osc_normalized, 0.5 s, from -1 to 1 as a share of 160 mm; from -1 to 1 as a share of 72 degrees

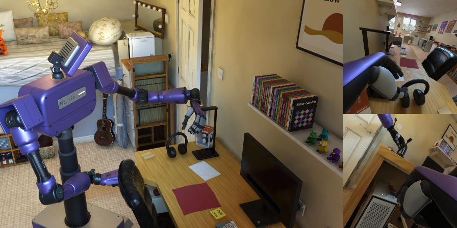R 356 243 568, 47 43 -77, 68 38 63, 0, tips 37 77 140, 31 82 217, 11 76 130, -17 70 116, -39 68 104. L 679 639 957, -23 -67 -70, -89 44 -12, 54, tips 27 -42 217, 37 -121 220, 7 -123 220, -22 -123 213, -48 -127 191. Camera 1604 -1520 2245, -40 80 -44, 90 44 0

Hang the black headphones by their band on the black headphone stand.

[0.000, 0.000, 0.000, 0.000, 0.000, 0.000, 1.00, 0.000, 0.000, 0.000, 0.000, 0.000, 0.000, 0.000, 0.000, 0.000, 0.000, 0.000, 0.000, 0.000, 0.000, 0.000, -0.071, -0.184, -0.194, -0.004, 0.003, -0.006, 0.56, -0.004, -0.035, 0.000, 0.000, 0.068, 0.000, 0.000, 0.068, 0.000, 0.000, 0.055, 0.000, 0.000, 0.055, 0.000]
